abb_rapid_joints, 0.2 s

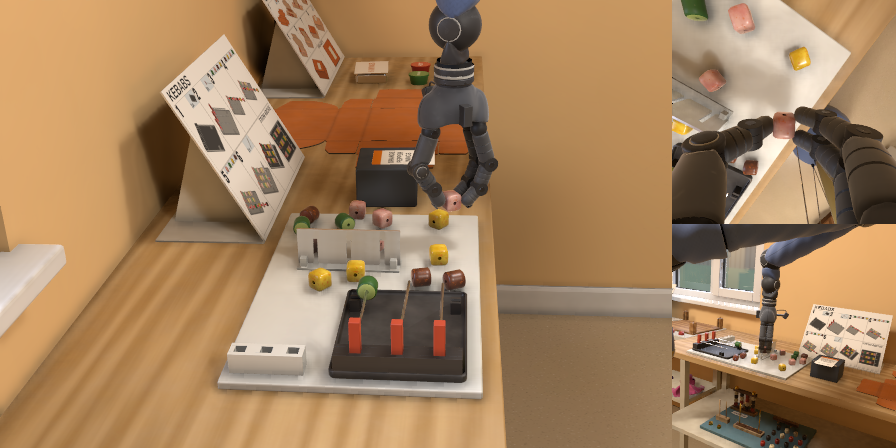R joints 112 31 -117 129 -66 5 -41, 580 -102 106, 1 1 -100, -70 -71 -2, 21, tips 0 -22 176, 15 21 178, -15 22 178. Torso joints 712. Base. Camera 147 1182 651, 41 -82 -40, -90 -43 -4
MoveAbsJ [112.0,31.1,-116.9,128.5,-66.4,4.8,-41.5], vmax, fine, tool0;
g_MoveTo 21.2;
Set_thumb [0.0,-22.4,176.4];
Set_index [15.2,21.0,178.0];
Set_middle [-15.2,21.5,178.0];
Set_torso [712.3];
Set_base [0.0,0.0,0.0];

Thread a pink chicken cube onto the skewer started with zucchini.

MoveAbsJ [112.1,26.2,-115.0,125.0,-66.5,7.6,-33.5], vmax, fine, tool0;
g_MoveTo 6.7;
Set_thumb [0.0,-8.9,171.5];
Set_index [15.2,9.3,174.1];
Set_middle [-15.2,10.8,174.2];
